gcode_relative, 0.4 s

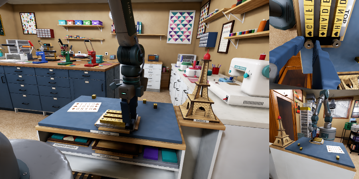R 481 -62 65, 7 -1 -100, 100 -4 7, 29. Base. Camera 11 -259 340, 89 35 -30, 38 -92 3

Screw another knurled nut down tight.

G91 G1 X-5.4 Y11.6 Z0.0 A-0.3 B-0.3 C48.4 S29.0
